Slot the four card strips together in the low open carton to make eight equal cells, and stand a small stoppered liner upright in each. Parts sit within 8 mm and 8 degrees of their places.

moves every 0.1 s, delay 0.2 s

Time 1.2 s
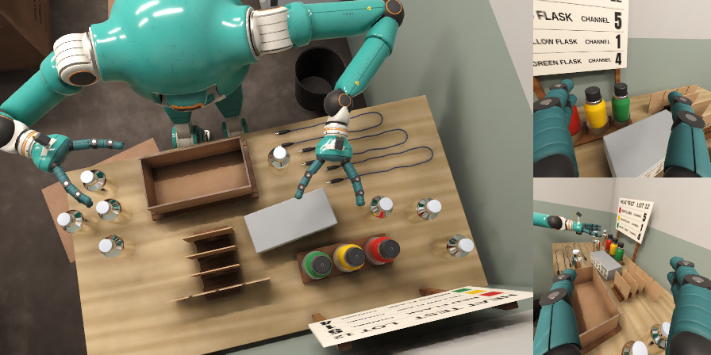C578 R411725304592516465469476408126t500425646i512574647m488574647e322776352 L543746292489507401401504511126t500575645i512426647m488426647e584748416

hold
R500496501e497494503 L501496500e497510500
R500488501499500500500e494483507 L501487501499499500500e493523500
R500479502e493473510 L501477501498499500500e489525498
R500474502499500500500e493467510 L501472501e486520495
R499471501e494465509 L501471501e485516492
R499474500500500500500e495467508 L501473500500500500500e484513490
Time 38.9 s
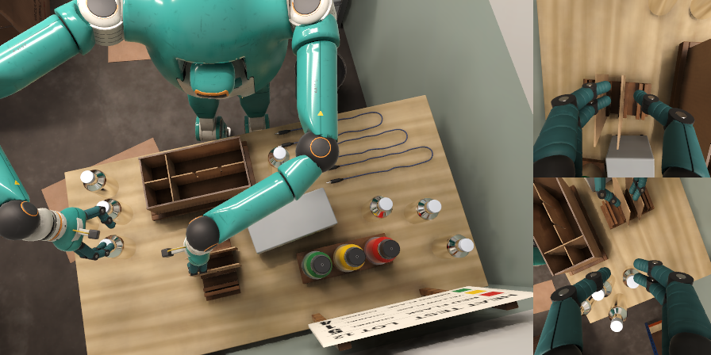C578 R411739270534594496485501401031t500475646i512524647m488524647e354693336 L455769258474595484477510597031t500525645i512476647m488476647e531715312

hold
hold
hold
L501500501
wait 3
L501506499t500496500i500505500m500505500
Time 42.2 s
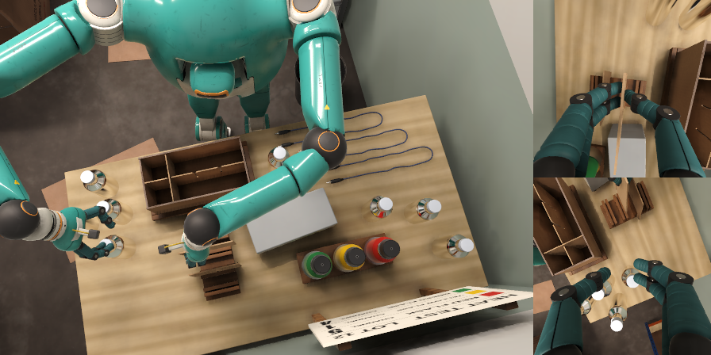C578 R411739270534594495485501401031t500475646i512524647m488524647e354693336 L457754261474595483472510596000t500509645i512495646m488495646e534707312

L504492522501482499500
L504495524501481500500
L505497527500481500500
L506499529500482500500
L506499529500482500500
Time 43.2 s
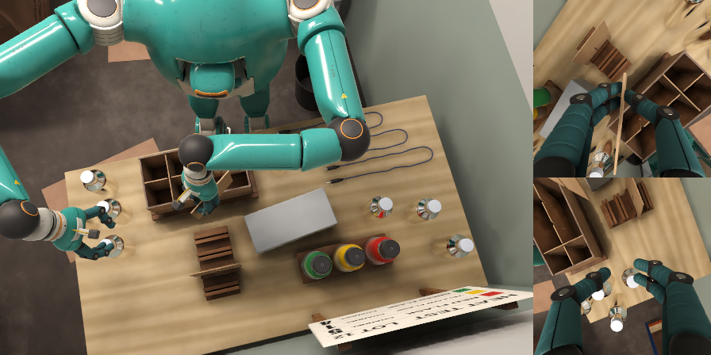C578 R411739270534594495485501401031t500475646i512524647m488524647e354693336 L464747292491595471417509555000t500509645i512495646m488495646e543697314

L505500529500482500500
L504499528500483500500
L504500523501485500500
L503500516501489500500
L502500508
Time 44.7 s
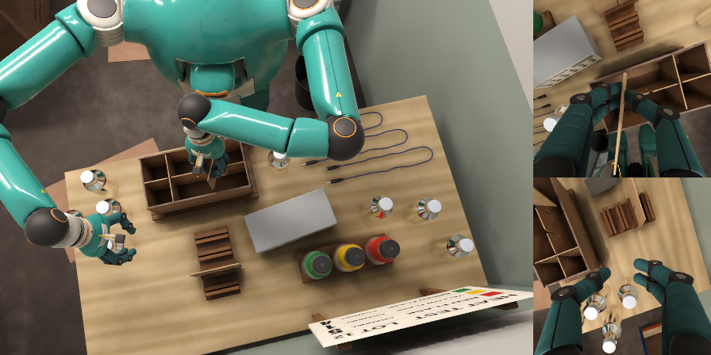C578 R425746266534594496493498400031t500475646i512524647m488524647e359696330 L469753311503595470402508516000t500509645i512495646m488495646e540695314

R548523488497493501500 L503507500500488500500
R549522488498493501500 L505507499500483500500
R549520487498493501500 L506506499500482500500
R549522487497493501500 L505507500500483500500t500479489i500519490
R548522488497494501500 L504509500500486500500
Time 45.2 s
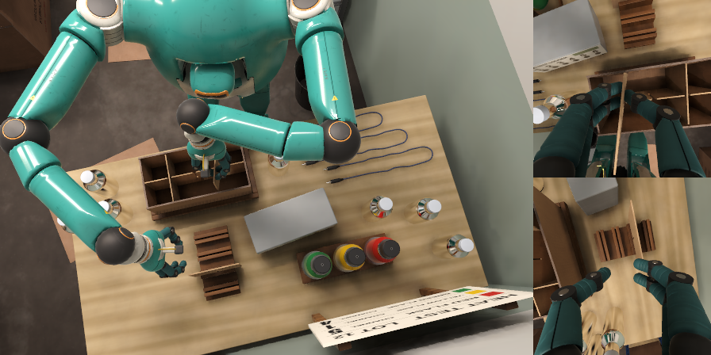C578 R452758259532595497506495400031t500475646i512524647m488524647e380701316 L471758311510595472401508494000t500509645i512495646m488495646e539698313

R546521489497494501500 L503513500500490500500
R539517490497494500500 L502520500500494500500
R528513493498496500500 L501525501500496500500
R514506496 L500528501
R504502499 L499528501
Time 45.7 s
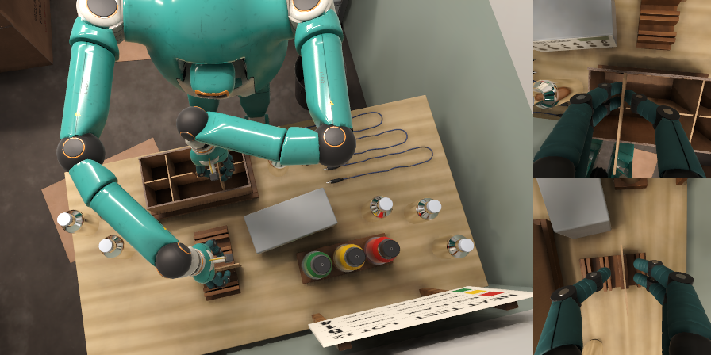C578 R476769253531595497518491402031t500475646i512524647m488524647e406709310 L473766311515595474404508474000t500509645i512495646m488495646e537703312

L499526501
L500522501
L500518501
L500513501
L500507500
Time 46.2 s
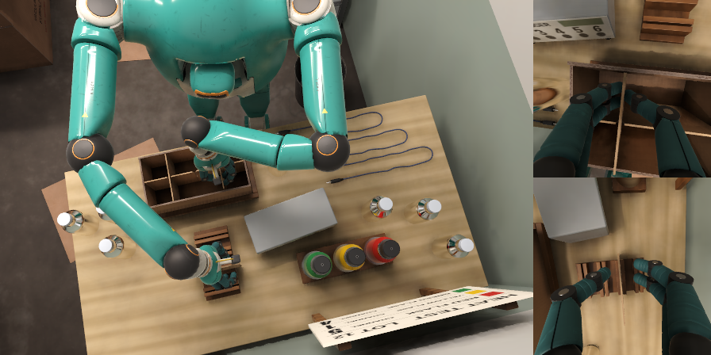C578 R478770252531595496519490402031t500475646i512524647m488524647e410710310 L473780311516595474404509473000t500509645i512495646m488495646e536712312

hold
hold
hold
R499505500t500504500i500496500m500495500 Lt500484492i500515493m500511495
R499512501t500505500i500495500 L500500501t500495498i500505498m500504499
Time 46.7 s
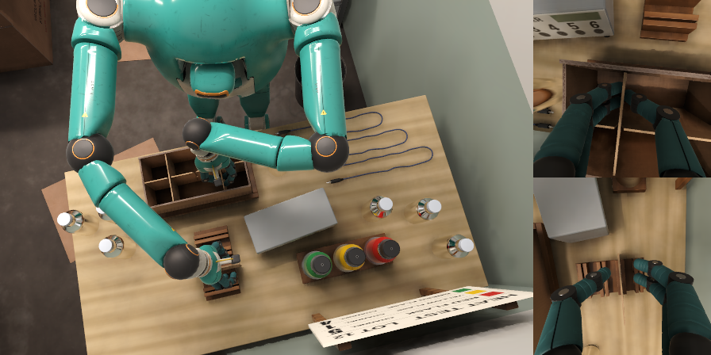C578 R478770252531595496518490402031t500475646i512524647m488524647e410710310 L473782311516595474404508473000t500509645i512495646m488495646e536714312

R499517502t500505500i500495500m500495500 L500499501t500501500i500499500m500499500
R499518501t500505500i500495500m500494500 L500497501t500502500i500498500m500498500
R499517501t500505500i500495500m500494500 L500491500t500503500i500497500m500497500
R500514500t500505500i500495500m500494500 L500483500t500504500i500496500m500496500
R500510500t500505500i500495500m500494500 L501475499499499500500t500512500i500486500m500487500
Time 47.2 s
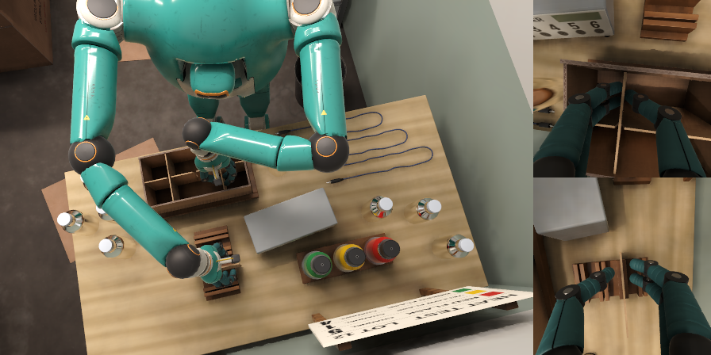C578 R477778253531595497518491402019t500482646i512518647m488517647e410714310 L473781311516595475404508473002t500512645i512493647m488492646e536713312

R500507500t500505500i500495500m500494500 L505470498499497500500t500519500i500478500m500480500
R500504500t500505500i500495500m500494500 L515464497499496500500t500525500i500479500m500475500
Rt500505500i500495500m500494500 L526462496499496501500t500518500i500479500m500479501
Rt500505500i500495500m500499500 L539472495499495501500m500487500e540479511
Rt500505500i500495500 L547485494500495500500
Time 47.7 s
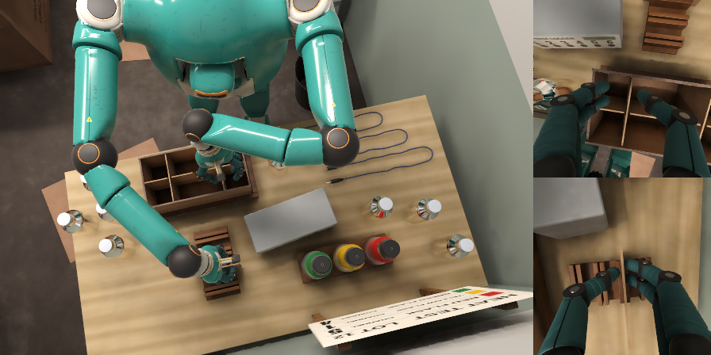C578 R477782252531595496518490402002t500490646i512510647m488509647e410717310 L479763310516595473405507468051t500537646i512469647m488467647e544702313

Rt500503499i500497499m500494498 L551494494500496500500
R500500500t500511494i500491495m500487494 L552499494499496500500
R500496500t500519489i500484492m500480491 L552500493499496499500
R500490501t500521487i500483491m500480490 L552499493499496499500
R501478501i500483491m500480490 L552499494499496500500
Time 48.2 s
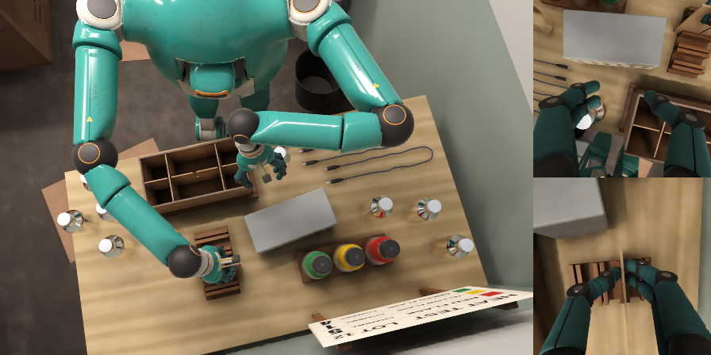C578 R477782252531595496518490402000t500493645i512508646m488508647e410717310 L504759306517595473408505461062t500540645i512461647m488461646e566699322

R500468501t500521488i500483492 L552500494500496500500e542493539
R499458503 L552500494500496500500
R497452506 L552500494499496500500
R495458513501504500500 L552500494499497500500
R494467520501509500500e476474503 L552499494499497500500
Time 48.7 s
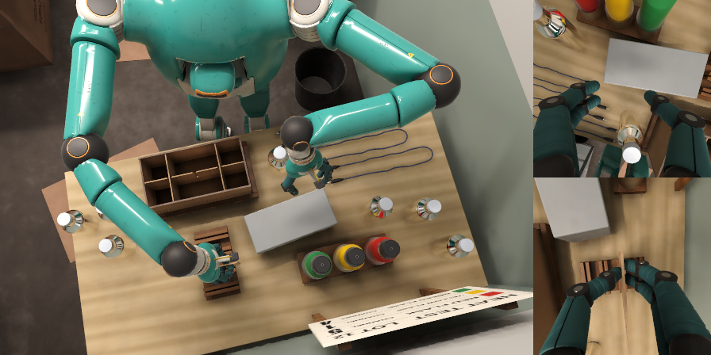C578 R477762254531595496518490402000t500493645i512507646m488507647e407706310 L536758302518595473412504453062t500540645i512461647m488461646e594695346

R492477524500514500500e472477505 L552499493500496500500
R491484526500517500500 L552499493500496500500
R491489528501518500500 L552499494499496500500
R490493531501518500500 L551500494499496500500
R489493533500518500500 L551500494499496500500
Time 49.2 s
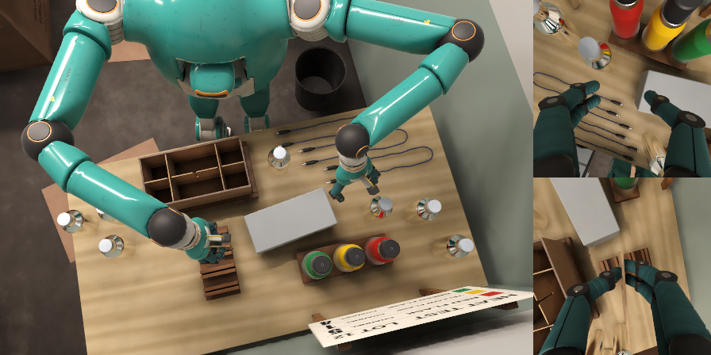C578 R473750266529595489495490401000t500493645i512507646m488507647e395696312 L562758298519595474414502448062t500540645i512461647m488461646e603693364

R488494534501518500500 L552500494499496500500
R489495535501519500500 L552500494500496500500
R490495534501519500500 L551500493500496500500
R489495534501518501500e490483509 L551500493499496500500
R489495533501518501500e492482509 L549499494499497500500
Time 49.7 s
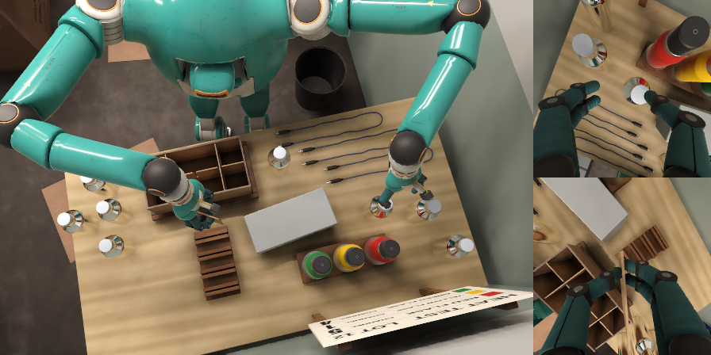C578 R467747284524595480461490408000t500493645i512507646m488507647e383688318 L591758294520594474419501442062t500540645i512461647m488461646e606690377

R490495531501518500500 L540499496499497500500
R491497529501518500500 L528500497
R492500526500518500500 L514501498
R493502523500518500500 L504500499
R494506519501515500500
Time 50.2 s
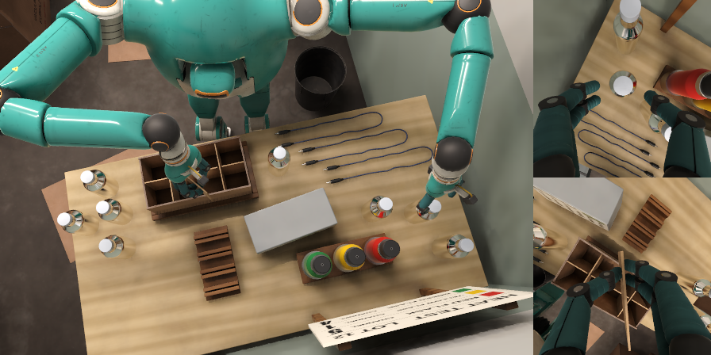C578 R461745302515595474433490427000t500493645i512507646m488507647e379680322 L612757291520594473422499438062t500540645i512461647m488461646e607690380

R496510514501510501500
R498508507501505501500
hold
hold
hold
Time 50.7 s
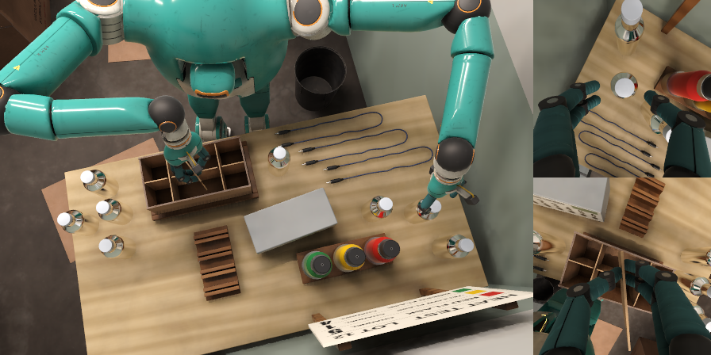C578 R459748309509595472419490442000t500493645i512507646m488507647e381678322 L612757291521594473422499438062t500540645i512461647m488461646e607690380

hold
R500507501500500499500
R500514501
R500517501
R500516500500501500500e504504497
R499512499499505500500e505502497
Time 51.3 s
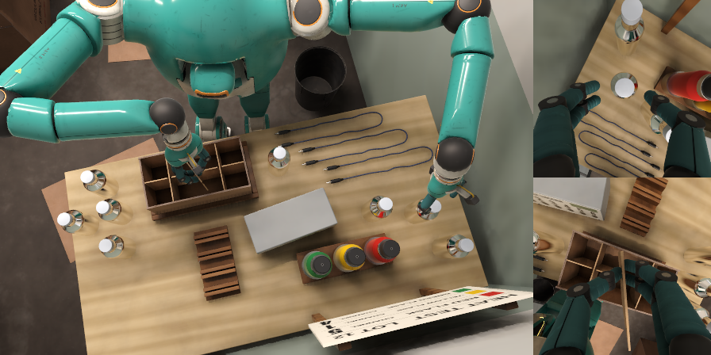C578 R459752309510595472419491442000t500493645i512507646m488507647e380680321 L612757291521594473422499438062t500540645i512461647m488461646e607690380

R498506498499510500500
R497506498500514500500
R496505497500517500500
R496506497500517500500
R496507497500516500500
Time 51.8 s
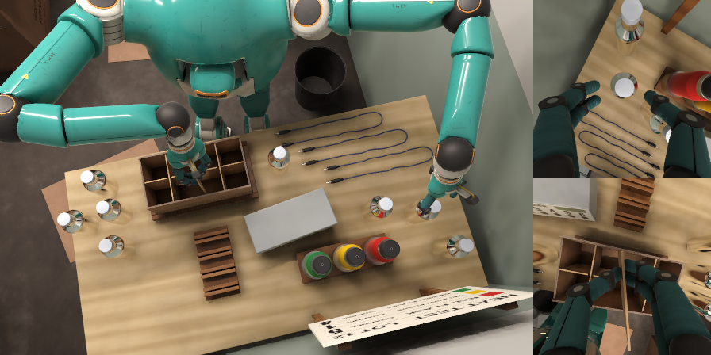C578 R458758309505595470411491456000t500493645i512507646m488507647e383682320 L612757291521594473422499438062t500540645i512461647m488461646e607690380

R496511498500513500500
R497515499500510500500
R499521500500506500500
R499525500500503500500
R499527499e505514495
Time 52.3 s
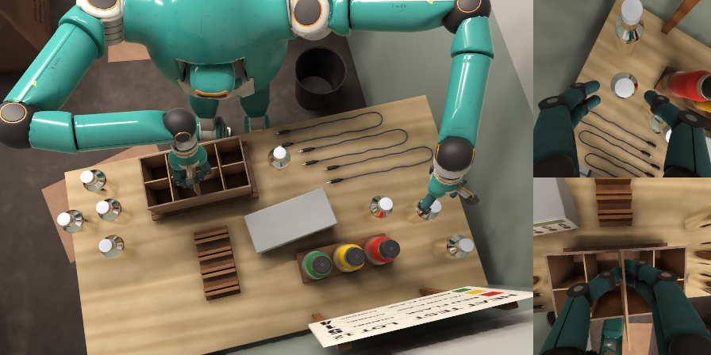C578 R456764307497595470402491480000t500493645i512507646m488507647e386685317 L612757291521594473422500438062t500540645i512461647m488461646e607690380

R500528500
R500525500
R500522500
R500517500
R500513500i500482491m500481491
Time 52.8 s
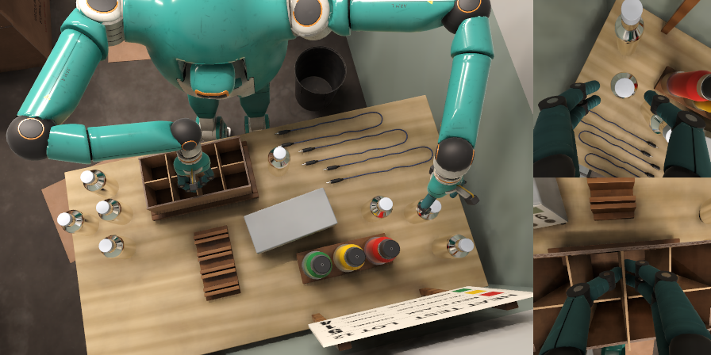C578 R456778307497595470402491481000t500493645i512507646m488507647e389694314 L612757291521594473422500438062t500540645i512461647m488461646e607690380

R500507500
hold
hold
hold
Rt500515492i500486494m500485494 L500505498t500496500i500504500m500504500
R500501500t500505498i500495498m500495498 L499511496500499500500t500495500i500505500m500505500
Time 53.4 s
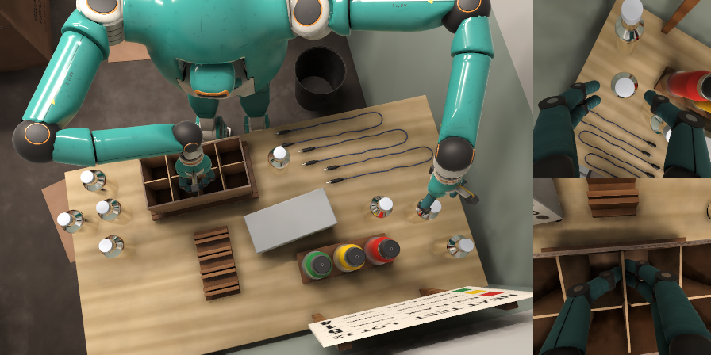C578 R456782307497595470402491481000t500493645i512507646m488507647e390698313 L612757291521594473422499438062t500540645i512461647m488461646e607690380

R500500500t500499500i500501500m500501500 L499515496t500495500i500505500m500505500
R499498500t500498500i500502500m500502500 L500516496t500495500i500505500m500505500
R499492500t500497500i500503500m500503500 L500516498t500495500i500505500m500505500
R500484500t500496500i500504500m500504500 L500513500t500495500i500506500m500505500
R500476500499502500500t500488500i500512500m500512500 L500509501t500495500i500506500m500505500
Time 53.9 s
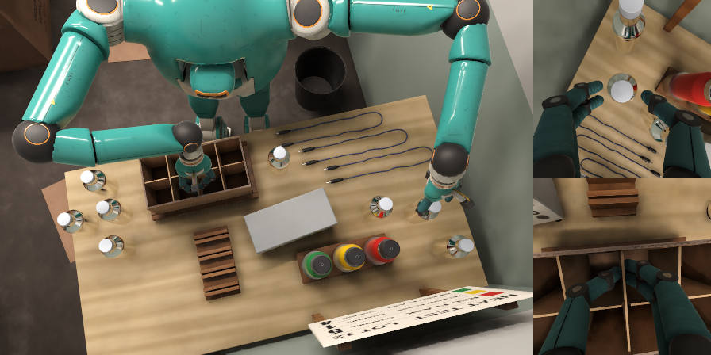C578 R455782307497595470402491481001t500491645i512509647m488509647e390698313 L612763290521594473422500437052t500535646i512466647m488466647e607692378

R499469500500504499500t500480500i500519500m500519499e496477507 L500507501t500495500i500506500m500505500
R493461498500506499500t500475500i500525500m500524499 Lt500495500i500506500m500505500
R485458495499508499500t500480500m500520500 Lt500495500i500506500m500505500
R472466491499509498500i500512500 Lt500495500i500506500m500505500
R461476488499509498500m500506500 Lt500495500i500506500m500505500
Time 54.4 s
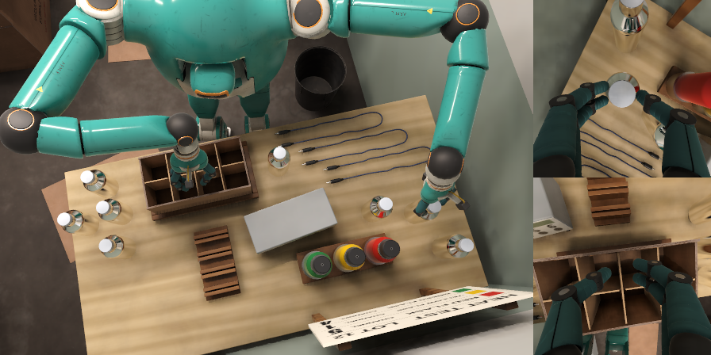C578 R454767307496595469401492487037t500472645i512527647m488527647e386687317 L612768290521594473422500437036t500527646i512475647m488474647e607693377

R454488486499508499500 Lt500499500i500501500m500505500
R452497485499507499500e459500527 Li500501499m500505500
R452500485499507499500e461501529 Lt500501499m500505500
R452500485499507499500e465503530 L500499500m500502500
R451501484499507499500 L500496500t500493498i500505499m500502499
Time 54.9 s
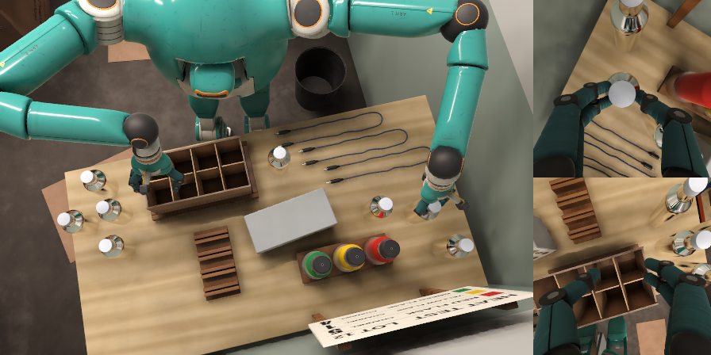C578 R433756301494595468400495503061t500460645i512539647m488539647e365682330 L612768290521594473422500437029t500525646i512477647m488480647e607693377

R451501484499507499500 L500491500500501500500t500488497i500508498m500504498
R451501485500507500500 L500479501500503500500
R452501485499507499500 L501467503500506500500m500505498
R452501486499507499500 L502456505501509500500i500509497m500506498
R451501486499507499500 L502449506501511500500t500490497i500510497m500507498
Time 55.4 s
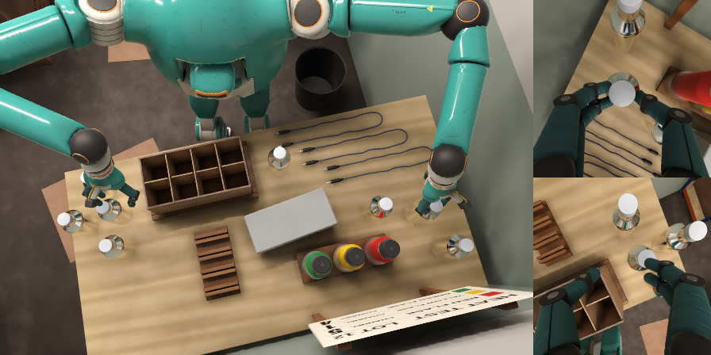C578 R406756292492594468401497516061t500460645i512539647m488539647e347685347 L612763290520594473421499439026t500523645i512478647m488482646e607692378

R452501485499507499500 L501446506500511500500t500489497i500511497
R454501486499507499500e493500518 L498446507500511500500t500488496m500508497
R463500488499505500500 L488450509501513500500
R474500491499504500500 L475458512501514500500
R486501496 L463471514500514500500i500511497m500507498
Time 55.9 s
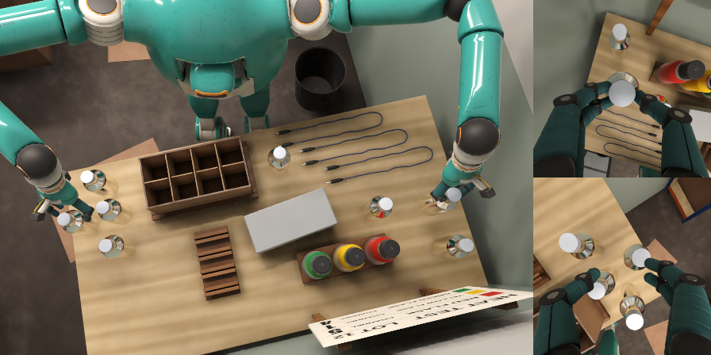C578 R379757285490594468404500529061t500460645i512539647m488539647e340687360 L612736293515594469410500456025t500523645i512478647m488482646e606686386

L454483515500513500500
L450491515500512501500
R500500500 L448495515500511501500e500501502
L448496514500511501500
L447496514501512501500
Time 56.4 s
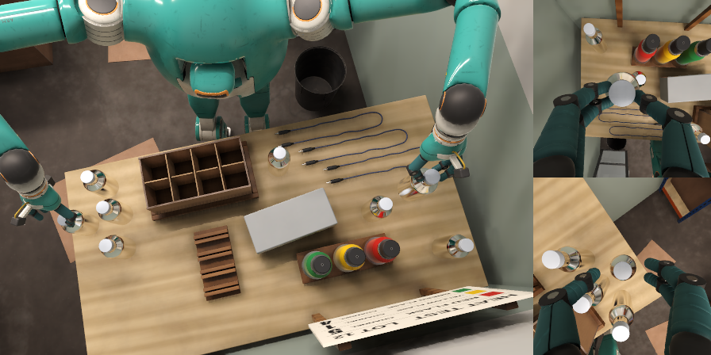C578 R372757282489594467406500533061t500460645i512539647m488539647e339687363 L591722301507594466402500480025t500523645i512478647m488483646e605683392

L448497515501511500500
L448497515500511501500
L448496514500511501500
L448496514500512501500
L448496514500512501500
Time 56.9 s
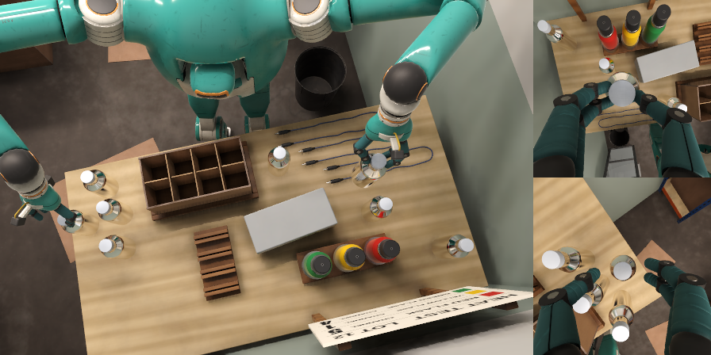C578 R372757282489594467406500533061t500460645i512539647m488539647e339687363 L562720310500594466400500502025t500523645i512478647m488483646e605683388

L448496514500511501500e493495468
L448496514500511501500
L447496514500512501500
L447499513501512501500
L447500512501511501500
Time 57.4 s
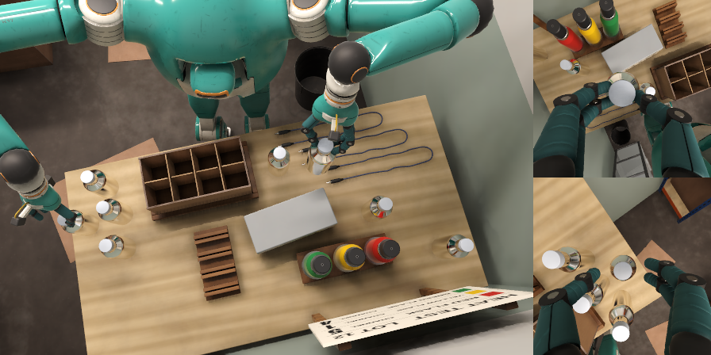C578 R372757282489594467405500533061t500460645i512539647m488539647e339687363 L533717319492594466403500524025t500523645i512478647m488483646e602681371

L447503510500511501500e469490453
L447506508500512501500e464490456
L447510506500512501500e459494456
L447512503500512501500e456498458
L447515502500512501500e455500462
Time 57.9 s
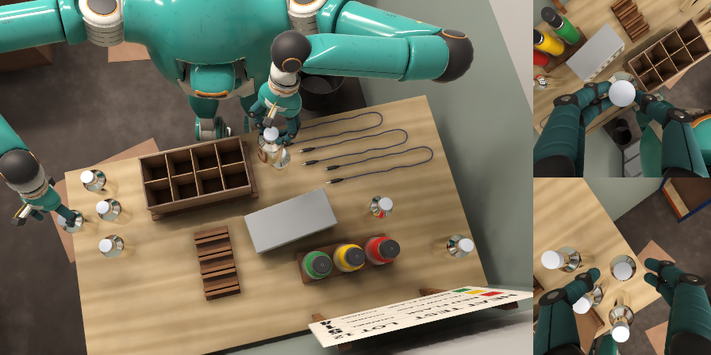C578 R372757282489594468406500533061t500460645i512539647m488539647e339687363 L503719326485594470410500545025t500523645i512478647m488483646e585676345

L448515502500511501500
L448515502500511501500
L450514501500511501500
L460512501500509501500
L472509501500507501500
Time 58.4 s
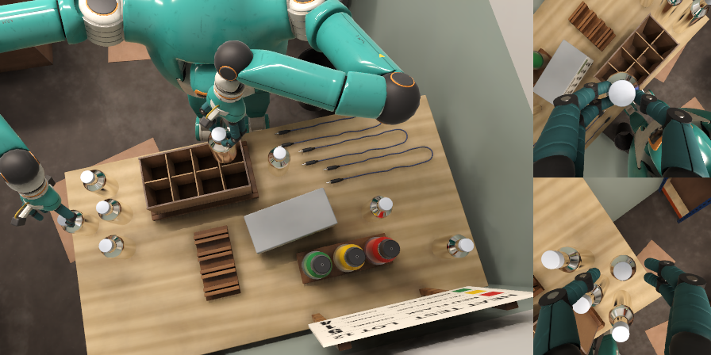C578 R372757282489594467406500533061t500460645i512539647m488539647e339687363 L471728328479594474423500564025t500523645i512478647m488483646e553677322

L486504500
hold
hold
hold
hold
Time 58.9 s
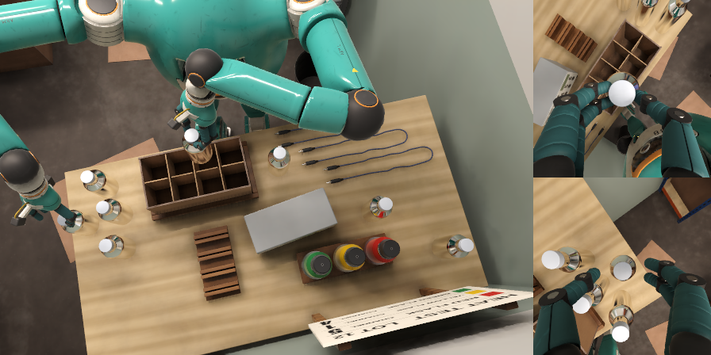C578 R372757282489594467405500533061t500460645i512539647m488539647e339687363 L460731328476594476429500570025t500523645i512478647m488482646e546679319

L501507500500500499500
L502515500
L501520500
L500521500e498508497
L500525501
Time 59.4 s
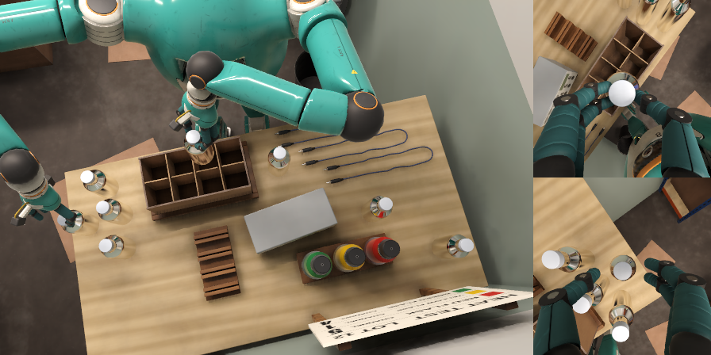C578 R372757282489594467405500533061t500460645i512539647m488539647e339687363 L461736328477594476429500570025t500523645i512478647m488482646e546682318

L500530501
L500538501
L500541501
L500536501
L500529501
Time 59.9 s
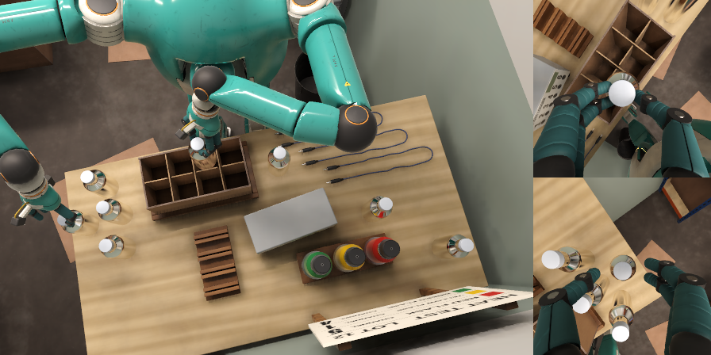C578 R372757282489594467405500533061t500460645i512539647m488539647e339687363 L461751328477594476429501570025t500523645i512478647m488482646e544690316

L500521501
L500513501
L500506501
hold
hold
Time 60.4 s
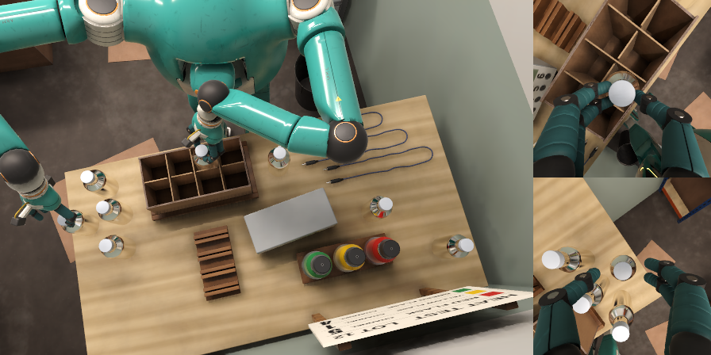C578 R372757282489594467405500533061t500460645i512539647m488539647e339687363 L461766328477594476429501570025t500523645i512478647m488482646e543700313

R501506501t500504500i500496500m500496500 Lt500492497i500509497m500506498
R501512503t500505500i500495500m500495500 L500499500t500497499i500503499m500502499
R501517503t500505500i500495500m500495500 L500498500t500501500i500499500m500499500
R501519502t500505500i500495500m500495500 L500495499t500502500i500498500m500498500
R501518501t500505500i500495500m500495500 L502484499500497500500t500503500i500497500m500497500e502485502
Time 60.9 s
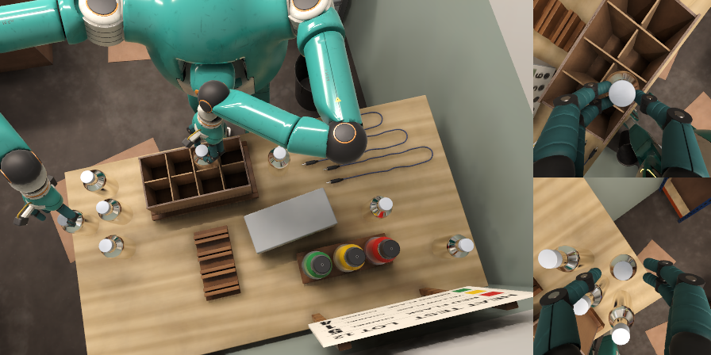C578 R372760283489594467406500533054t500464645i512535647m488536647e339688362 L461766328477594476429501570026t500523645i512478647m488482646e543700313

R500515501t500505500i500495500m500495500 L507473497500493500500t500504500i500496500m500496500e505477505
R499511501t500505500i500494500m500495500 L520470493499489500500t500511500i500489500m500486500
R500507500t500505500i500494500m500495500 L534473488499486500500t500514500i500486499m500482500
Rt500505500i500494500m500495500 L543483485500486500500t500511500
Rt500505500i500494500m500495500 L548494483500487499500
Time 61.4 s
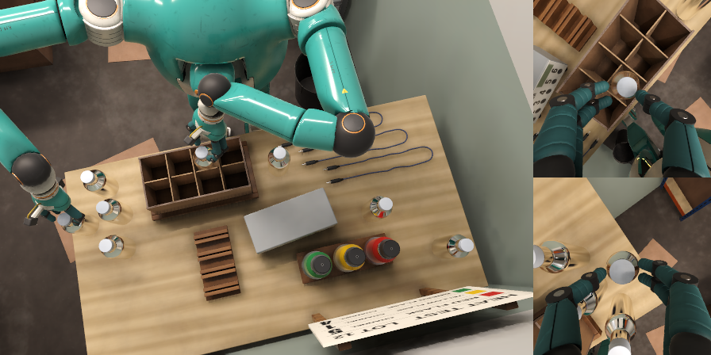C578 R372768284489594468406500533042t500470645i512529647m488530647e339690361 L465756326480594473422501563038t500529646i512472647m488476646e547692316

R500500500t500505500i500494500m500495500 L550501482499488499500e549500524
Rt500505500i500494500m500495500 L550502483499489500500i500499500e548499530
Rt500501500i500499500m500495500 L550502483499489500500
Rt500499500m500495500 L550502483499488499500
Rt500501500i500497499m500499500 L549503483500489499500
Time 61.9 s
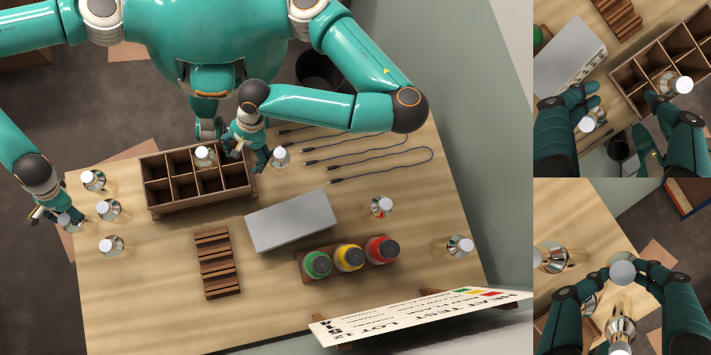C578 R373769283489594467406500533028t500476646i512522647m488522647e339690360 L494752316487594468408501540061t500540646i512461646m488462646e579690332

Rt500507498i500494498m500497499 L549502483500489499500
R500496500t500511497i500492498m500495498 L550502483499488499500
R500490500i500492498m500494498 L549502483499489499500
R500479500500498500500i500491498 L549502483499489500500e518496535
R500469500500496500500t500510497m500494498 L550502482499488500500
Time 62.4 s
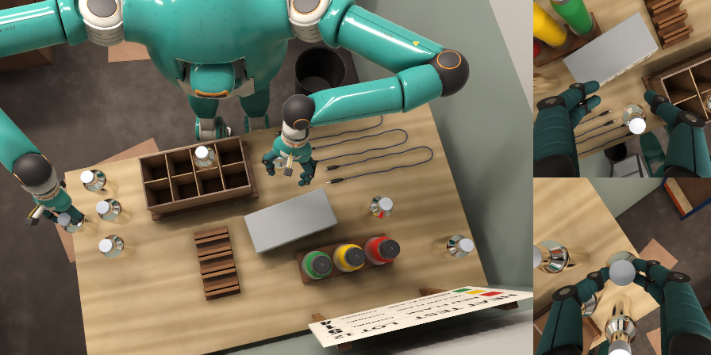C578 R373768284489594468406500533027t500477646i512521647m488521647e339690361 L519753307494593465402502521062t500540646i512461646m488462646e594691348

R500457500500494500500m500493498 L549502483499489499500
R500449500500492500500t500512496i500490497m500492497 L549503483500489499500
R499447500500491500500i500489496m500491497 L550503483499489500500
R501448500500491500500 L549503483499489500500
R508449503500491500500t500513496e503488504 L549502483499488499500
